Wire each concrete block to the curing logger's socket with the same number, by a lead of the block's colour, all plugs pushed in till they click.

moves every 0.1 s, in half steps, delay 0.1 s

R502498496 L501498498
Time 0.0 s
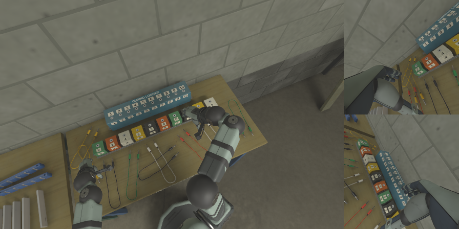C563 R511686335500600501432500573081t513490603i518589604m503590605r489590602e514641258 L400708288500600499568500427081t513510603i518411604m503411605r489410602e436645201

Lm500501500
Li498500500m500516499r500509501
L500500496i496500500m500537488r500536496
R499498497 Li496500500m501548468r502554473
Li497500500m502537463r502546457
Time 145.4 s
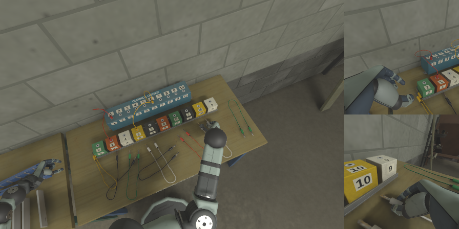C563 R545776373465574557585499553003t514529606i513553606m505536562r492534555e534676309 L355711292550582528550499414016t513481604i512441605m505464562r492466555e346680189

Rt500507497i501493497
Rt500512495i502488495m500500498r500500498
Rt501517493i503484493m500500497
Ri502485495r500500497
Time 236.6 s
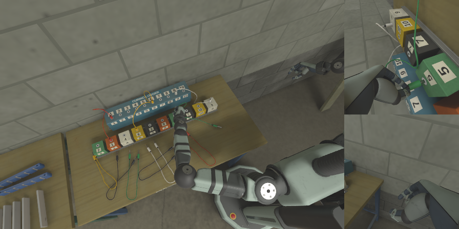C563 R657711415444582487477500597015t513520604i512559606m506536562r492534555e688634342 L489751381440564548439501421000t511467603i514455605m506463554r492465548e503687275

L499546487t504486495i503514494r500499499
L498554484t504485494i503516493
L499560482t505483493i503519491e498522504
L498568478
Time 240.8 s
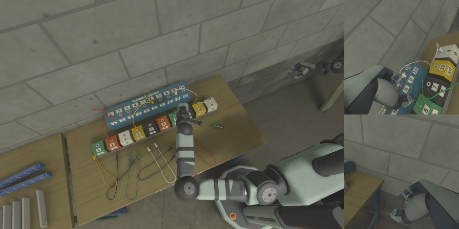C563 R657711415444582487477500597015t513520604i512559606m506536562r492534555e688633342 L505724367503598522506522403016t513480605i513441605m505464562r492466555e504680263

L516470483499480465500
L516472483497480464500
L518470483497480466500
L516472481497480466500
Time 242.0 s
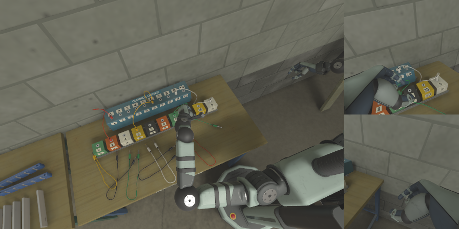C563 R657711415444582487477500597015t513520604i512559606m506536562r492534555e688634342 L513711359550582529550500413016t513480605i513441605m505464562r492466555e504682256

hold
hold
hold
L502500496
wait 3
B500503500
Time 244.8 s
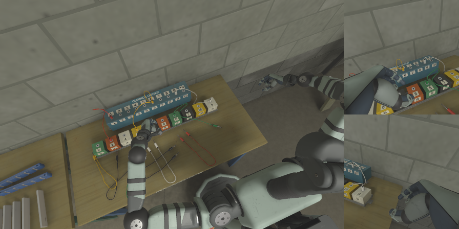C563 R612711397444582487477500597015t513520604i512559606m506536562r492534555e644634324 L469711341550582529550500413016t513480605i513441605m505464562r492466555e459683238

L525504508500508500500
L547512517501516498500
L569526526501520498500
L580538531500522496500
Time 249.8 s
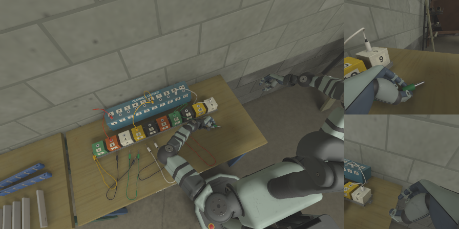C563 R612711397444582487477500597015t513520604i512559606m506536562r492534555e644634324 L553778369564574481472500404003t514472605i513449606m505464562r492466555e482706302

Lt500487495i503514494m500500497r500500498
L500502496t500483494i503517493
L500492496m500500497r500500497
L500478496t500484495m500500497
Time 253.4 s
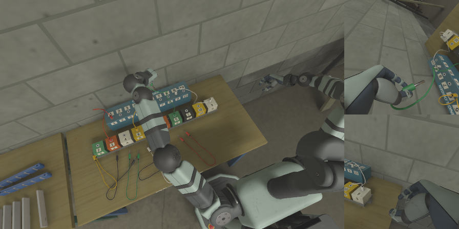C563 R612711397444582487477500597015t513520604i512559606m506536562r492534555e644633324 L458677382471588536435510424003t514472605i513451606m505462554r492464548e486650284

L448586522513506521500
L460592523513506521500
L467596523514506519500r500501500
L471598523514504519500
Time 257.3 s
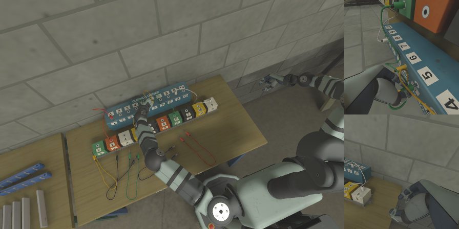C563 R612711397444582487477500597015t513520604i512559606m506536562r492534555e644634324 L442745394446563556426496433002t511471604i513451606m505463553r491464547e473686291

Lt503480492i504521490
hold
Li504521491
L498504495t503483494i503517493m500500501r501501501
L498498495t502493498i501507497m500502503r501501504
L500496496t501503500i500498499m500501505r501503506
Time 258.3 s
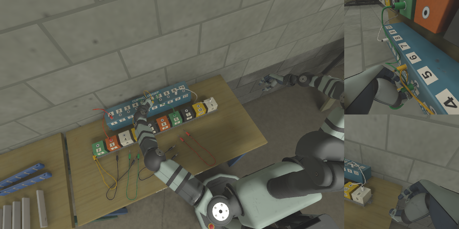C563 R612711397444582487477500597015t513520604i512559606m506536562r492534555e644633324 L441743394447564556426498433008t513475604i513446605m505463561r492466554e473684291

Lt500495500r500500501
L503498499t500495500
Lt500496500i500498500
Lt500496500
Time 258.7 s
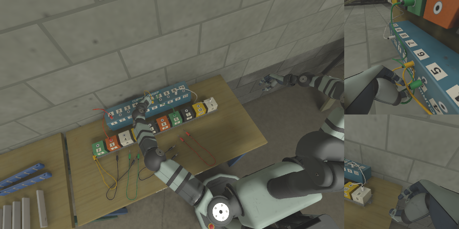C563 R612711397444582487477500597015t513520604i512559606m506536562r492534555e644633324 L441740395448564557426500433004t513470604i512444605m505464562r492466555e473684291

Lt500496500i500498501
Lt500499499i500500501
Lt501492497i501508498m500500499r500500499
L501508498t502485493i502517495m500500497r500500497
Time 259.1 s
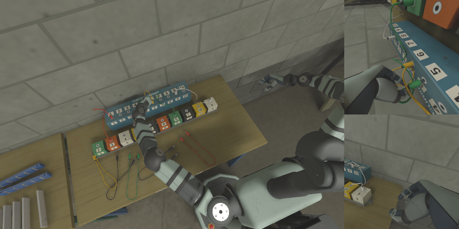C563 R612711397444582487477500597015t513520604i512559606m506536562r492534555e644633324 L441740395448564557426500433003t513468604i513442606m505464562r492466555e473684291

L502518496t502480492i503520493
L504526495m500500497
L505536493m500500497r500500498
L504548491r500500498
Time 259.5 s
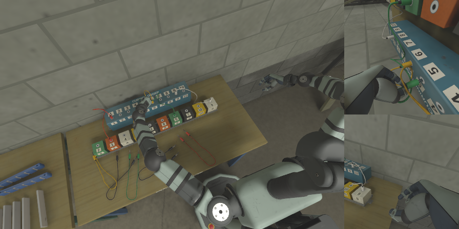C563 R612710397444582487477500597015t513520604i512559606m506536562r492534555e644633324 L440741395448563558426500433000t510462602i514452603m505463559r492466552e473686291

L505558489t505485493m500500497r500500498
L503566488r500500498
L503572486
L503570486m500500498r500500498
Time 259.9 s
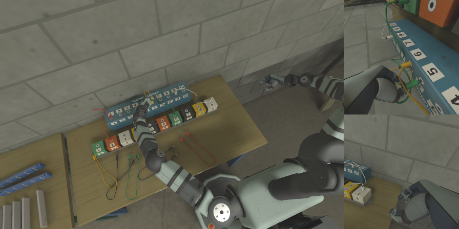C563 R613711397444582487477500597015t513520604i512559606m506536562r492534555e644634325 L440745395447561559426502432000t503461601i513449604m506463556r492466550e473690292

hold
L506520490
L506504496i503515494m500499498r500499499
L507488499
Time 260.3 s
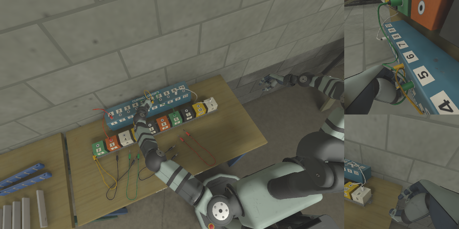C563 R612711397444582487477500597015t513520604i512559606m506536562r492534555e644634324 L440747395448563558426501432000t501460600i513449604m506463554r492466548e473689292

L507476499
L508474497e499490497
L510480496r500499499
hold
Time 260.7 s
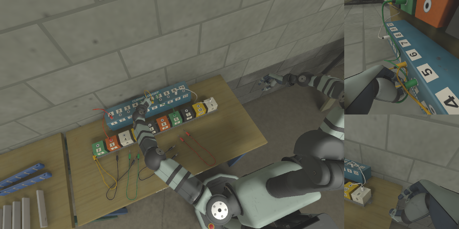C563 R612711398444582486477500597015t513520604i512559606m506536562r492534555e644633324 L439745396448564556426499432000t511461602i515452603m506462553r492465548e473687291

hold
L513486495
Lt504490496i501510496m500500501r500500501
Lt502503500i499500499m500501505r500501504
Lt502516502i498492501m500501507
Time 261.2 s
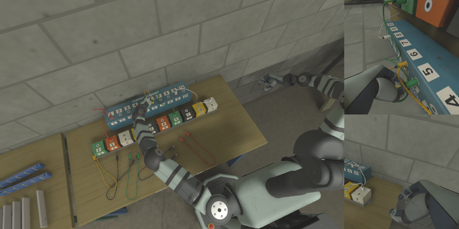C563 R612711397444582487477500597015t513520604i512559606m506536562r492534555e644633324 L440744396448564557426500433000t512464603i514452603m506463555r492465549e473687291

Lt501518502i498489502m500501508r500502506
L507494494t501518501r500501506
L501490492t500510500
L502482484t500503500
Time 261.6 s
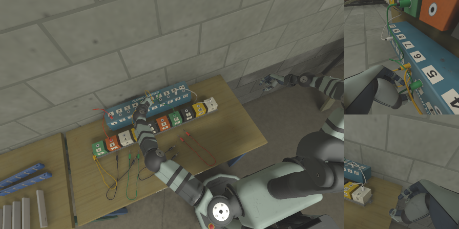C563 R612711397444582487477500597015t513520604i512559606m506536562r492534555e644634324 L441742395448564557426499433016t513481604i513442605m506464562r492466555e472685291

L510480465
L519486449501498498500
L520494441500494489500t500499500
L519500443498488480500
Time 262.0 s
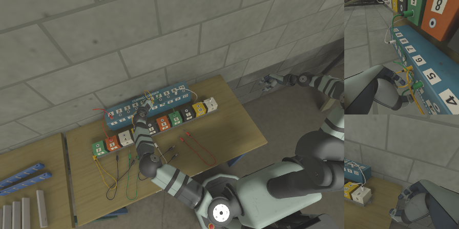C563 R612711397444582487477500597015t513520604i512559606m506536562r492534555e644634324 L444740386449565556427502431016t513481604i513441605m506464562r492466556e468678281

L518504445499482471500
L518506445498478469500
L517508442498478467500e479504446
L516506444498478467500e481508447
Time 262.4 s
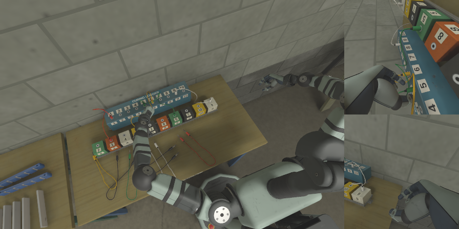C563 R612711397444582487477500597015t513520604i512559606m506536562r492534555e644634324 L448742374457576548440515421015t513480604i513441605m506464562r492466556e464676269

L516508444498478467500e483512447
L518510445498480467500
L518512445498480467500
L518512445498478467500
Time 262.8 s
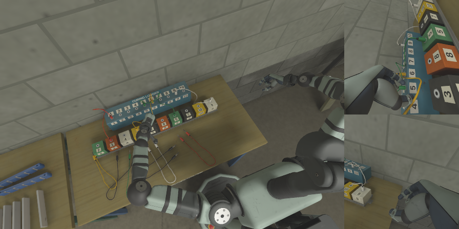C563 R612711397444582487477500597015t513520604i512559606m506536562r492534555e644634324 L452744362470586541459527413015t513480604i513441605m506464562r492466556e460679257

L517512447498478467500
L517514447498478467500
L518516445496478468500
L518516445497478466500
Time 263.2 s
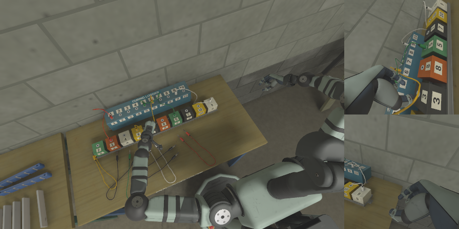C563 R612711397444582487477500597015t513520604i512559606m506536562r492534555e644634324 L456748351485592536482533407015t512480604i513441605m506464562r492466556e459684245

L517516447498480467500
L517516447498480467500
L518518445498478467500
L520520446498478467500t501502501
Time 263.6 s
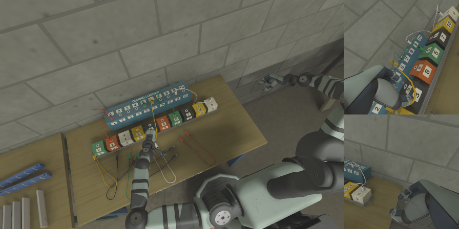C563 R612711397444582487477500597015t513520604i512559606m506536562r492534555e644634324 L460751340502594534505534406012t511477604i513441605m506464562r492466556e459692233

L521520444498478469500
L526522442497478466500t506509503
L531526439495480465500t510516504
L529522440498478467500
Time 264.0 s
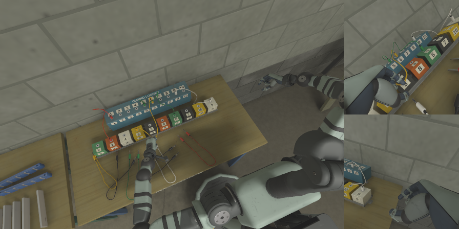C563 R612711397444582487477500597015t513520604i512559606m506536562r492534555e644634324 L464756329519592534527528408013t512478605i513441605m506464562r492466556e463705220

L521522448498478467500t501503500
L518528451497478466500t498499499e532538455
L519530454497478466500e533532457
L522530453498478467500t499498500
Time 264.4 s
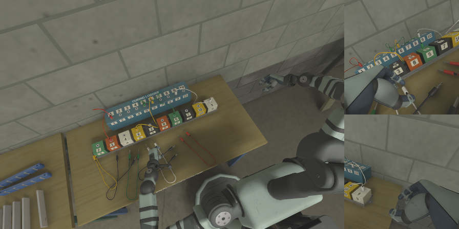C563 R612711397444582487477500597015t513520604i512559606m506536562r492534555e644634325 L469762318535586537548517414016t513481604i513441605m506464562r492466556e471715210

L524528456499478470500
L523528460498480469500
L519526469499482471500
L515522480498486478500
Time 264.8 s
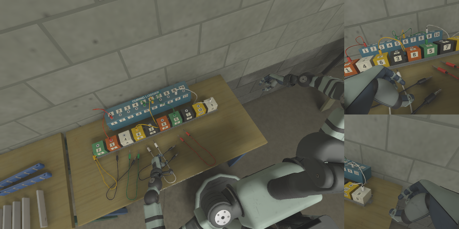C563 R612711397444582487477500597015t513520604i512559606m506536562r492534555e644634324 L474767310547577543563504423015t513480605i513441605m506464562r492466556e478720202

L508512490499492487500
L503502497500496496500
hold
hold
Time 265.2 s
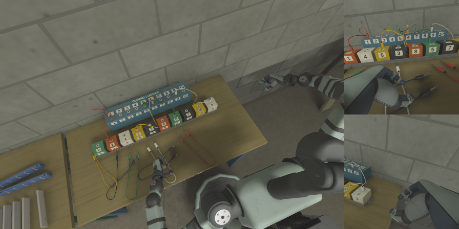C563 R612711397444582487477500597015t513520604i512559606m506536562r492534555e644634325 L475769309550574544567500425015t513480605i513441605m506464562r492466556e479721201

L519504508
L536512519500498500500
L541518521e496516516
L536524519500496500500
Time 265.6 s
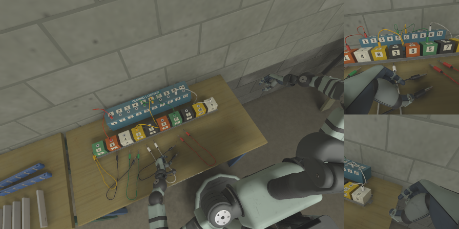C563 R612711397444582487477500597015t513520604i512559606m506536562r492534555e644634325 L481771312549575545567500426015t513480605i513441605m506464562r492466556e478723203

L529530514
L521532511500496500500
L513526505
L506520502502498501500
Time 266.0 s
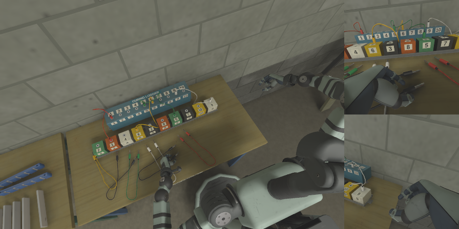C563 R612711397444582487477500597015t513520604i512559606m506536562r492534555e644634325 L485777315548574546569500428015t513480605i513441605m506464562r492466556e479727206

L503510499
hold
Lt498500499
Lt497501499
L501504498t497498500i500502500
Lt498496500i500505500
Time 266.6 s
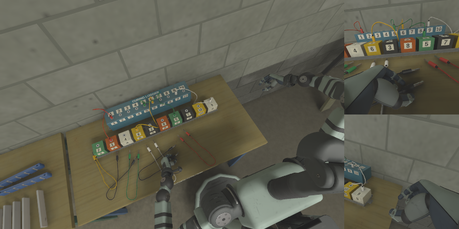C563 R612711397444582487477500597015t513520604i512559606m506536562r492534555e644634325 L485778315548574547569501428015t514480604i513441605m506464562r492466556e480728206

L501506498
L501504498t498495500i500505500
Lt498495500i500505500
Lt498495500i500506500
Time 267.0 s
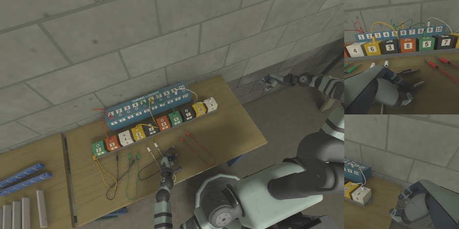C563 R612711397444582487477500597015t513520604i512559606m506536562r492534555e644634325 L485778316548574547569501428009t514476605i513446606m506464562r492466556e479728206

Lt498495500i500506500
Lt498494500i500507500
Lt498494499i501508499
Lt499498499i501506499
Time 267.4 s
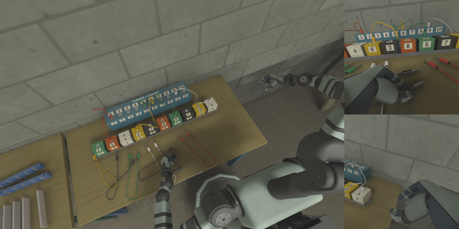C563 R612711397444582487477500597015t513520604i512559606m506536562r492534555e644634325 L485778316548574547569501428003t514473605i513450607m506464562r492466556e479728206

Lt499493497i501510496r500500499
Lt500487495i503514494m500500497r500500497
Lt500483494i503517493
Li503515494
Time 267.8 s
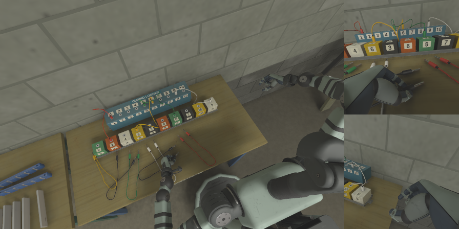C563 R612711397444582487477500597015t513520604i512559606m506536562r492534555e644634325 L485779315548574547569501428002t515472604i514451606m506464560r492466553e480728206

L503500497t500481493i503518492m500500497r500500498
L503492497t500478491i503522490r500500498
L502478496t501477491m500500497r500500498
L501460498t501480493i504519492m500500497r500500498
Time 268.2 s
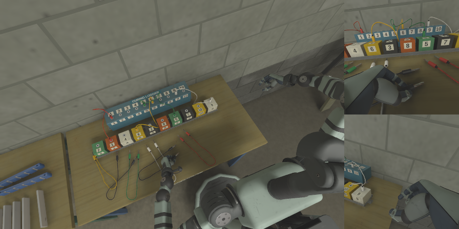C563 R612711397444582487477500597015t513520604i512559606m506536562r492534555e644634325 L485776315548574547569500428002t514472604i513451606m506463557r492466551e479727205

L501448498t501487496i502513495r500500498e487476499
L499434497t501489497i502511496m500500498r500500498e487472499
L497420497m500500498r500500498e485466500
L494406498m500499498r500499498e483466504
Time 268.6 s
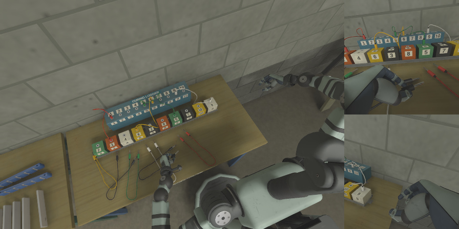C563 R612711397444582487477500597015t513520604i512559606m506536562r492534555e644634325 L485761315548574547569501428003t514472605i513451606m506463554r492466549e476720205

L493398497e483472504
L489400495501502498500
L486408497503504499500
L486414497503504499500r499499499
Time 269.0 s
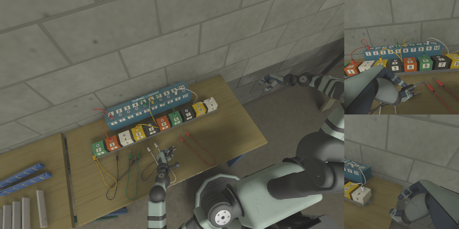C563 R612711397444582487477500597015t513520604i512559606m506536562r492534555e644634325 L482741315549573547568501427003t514472605i513451606m506462553r492465548e473715206

L486420497503504499500
L486426498504504500500
L484430498504504500500
L484430498504504500500
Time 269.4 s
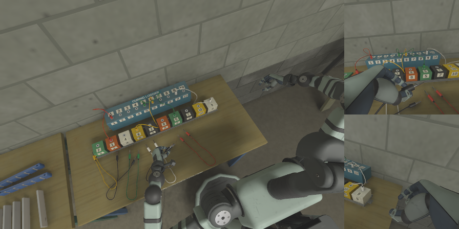C563 R612711397444582487477500597015t513520604i512559606m506536562r492534555e644634325 L479727315550572548567502426003t514472605i513451606m506462553r491464547e471712208

L482430497504504500500
L482432497504504500500
L482432497504506500500
L482430497505506498500
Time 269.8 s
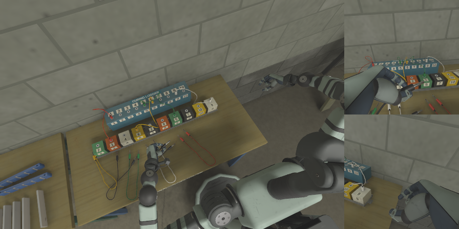C563 R612711397444582487477500597015t513520604i512559606m506536562r492534555e644634324 L474711315553570548564505423003t514472605i513451606m506462553r491464547e468708212

L482432497505506498500
L482430497504506500500
L482432497504506500500
L484432498505504498500
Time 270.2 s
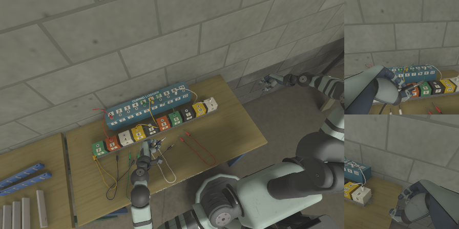C563 R612711397444582487477500597015t513520604i512559606m506536562r492534555e644634324 L470698315555568548561506421003t514472605i513451606m506462553r491464547e465702216

L484430498507506499500
L486428497507506499500
L488430497504506500500
L494430500506506500500
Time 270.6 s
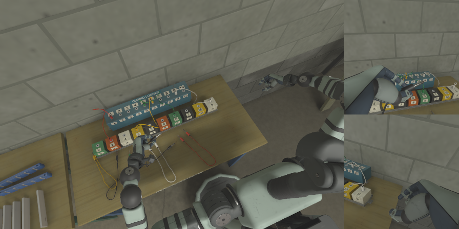C563 R612711397444582487477500597015t513520604i512559606m506536562r492534555e644634324 L467684314558565549558509419003t514472605i513451606m506462553r491464547e463695221

L503430503506508500500
L511430505506508502500
L521430506507508503500t502488496
L537434511508508507500
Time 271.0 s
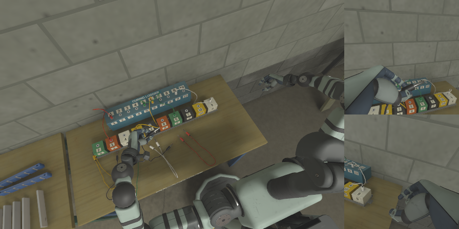C563 R612711397444582487477500597015t513520604i512559606m506536562r492534555e644634324 L468669316560564548553513416003t514472605i513451606m506462553r491464547e461687226

L554438516508510512500
L570448520509512515500
L584458521510512517500
L592470523510512519500
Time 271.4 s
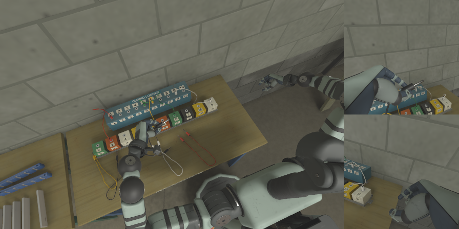C563 R612711397444582487477500597015t513520604i512559606m506536562r492534555e644634324 L481658320558566548544524413003t515472605i513451606m506462553r491464547e462679230

L597478522509512521500
L599484523509512521500
L602484525511512520500
L604486525511512520500t501487496i502512496
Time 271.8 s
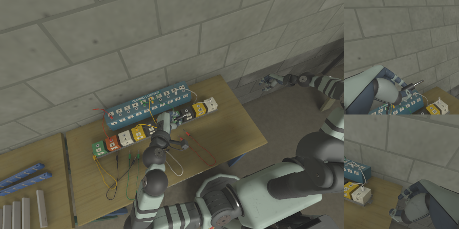C563 R612711397444582487477500597015t513520604i512559606m506536562r492534555e644634324 L502655326551572547532535412003t515472605i513451606m506462553r491464547e463672235

L604486525511510522500t501489496i502511496
L607486524511508522500e520444547
L609486525511508522500t500489496
L608488527508508523500
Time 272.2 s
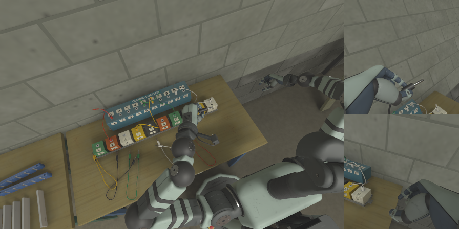C563 R612711397444582487477500597015t513520604i512559606m506536562r492534555e644634324 L524652332543575550520546413003t515472604i514451606m506462553r491464547e467660244

L609486525508508523500
L607488524508506523500
L603488523508504523500e566430555
L585490520508502518500
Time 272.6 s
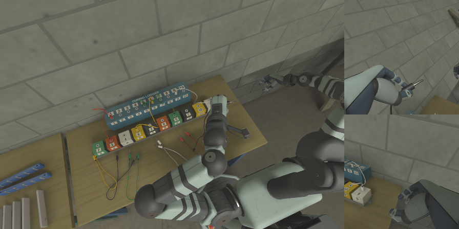C563 R612711397444582487477500597015t513520604i512559606m506536562r492534555e644634324 L548649338531579553506554416003t515472604i514451606m506462553r491464547e480644255

L562492512505502513500
L530496506
L507498499
hold
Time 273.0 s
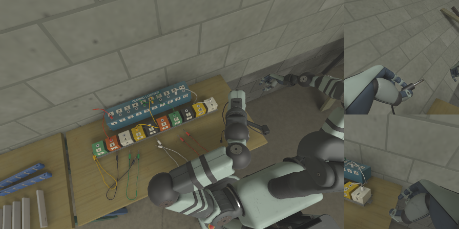C563 R613711397444582487477500597015t513520604i512559606m506536562r492534555e644634324 L554649340528580554503555417003t515472604i514451606m506462553r491464547e486638259

hold
hold
hold
hold
